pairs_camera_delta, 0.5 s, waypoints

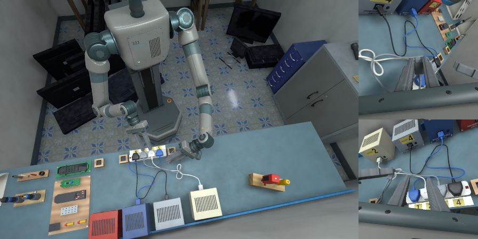R -194 169 1001, 31 90 32, -90 17 40, 42. L -58 246 1013, -79 51 34, -60 -53 -60, 21. Base. Camera 1150, 3 -42 -91

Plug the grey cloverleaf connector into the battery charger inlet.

R: position x=+32 y=-5 z=-19 rotation rx=+9.1 ry=+22.4 rz=-2.6 | L: position x=-2 y=-14 z=-22 rotation rx=+12.9 ry=-19.4 rz=-7.0 grip=-21 | base forward=+0 left=+0 turn_left=+0.0
